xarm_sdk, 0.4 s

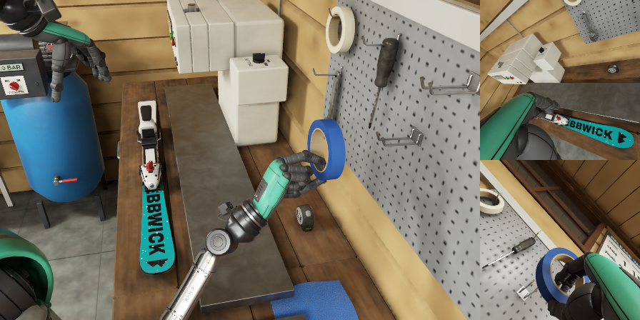R 516 -498 401, 71 -70 -1, 20 19 96, 13, tips 16 33 124, 23 62 125, 6 60 125, -10 43 56, -22 42 51. L 359 -58 531, 0 0 -100, -100 0 0, 96, tips 15 12 123, 21 -106 124, 4 -106 125, -13 -107 122, -28 -104 102. Camera -104 -717 848, 70 45 -55, 54 -84 0
right.set_servo_cartesian([515.5, -497.9, 400.9, 90.4, 16.2, 45.4])
right.set_gripper_position(118)
right.move_thumb(16.1, 32.5, 124.3)
right.move_index(23.4, 62.1, 125.2)
right.move_middle(5.9, 59.7, 125.4)
right.move_ring(-9.9, 43.1, 56.2)
right.move_little(-21.8, 41.6, 51.1)
left.set_servo_cartesian([359.4, -58.1, 530.6, -180.0, -0.1, -89.9])
left.set_gripper_position(850)
left.move_thumb(15.0, 12.0, 123.1)
left.move_index(21.1, -105.6, 124.2)
left.move_middle(3.9, -106.2, 125.3)
left.move_ring(-12.6, -106.9, 121.5)
left.move_little(-28.2, -104.4, 102.2)

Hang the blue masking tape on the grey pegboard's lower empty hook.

right.set_servo_cartesian([580.2, -539.3, 394.4, 90.3, 16.2, 45.5])
right.set_gripper_position(0)
right.move_thumb(16.6, 54.9, 115.6)
right.move_index(21.6, 51.7, 122.0)
right.move_middle(5.3, 47.0, 119.5)
right.move_ring(-10.0, 43.3, 56.0)
right.move_little(-21.4, 41.6, 51.1)
left.set_servo_cartesian([359.9, -58.0, 530.5, -180.0, -0.1, -89.9])
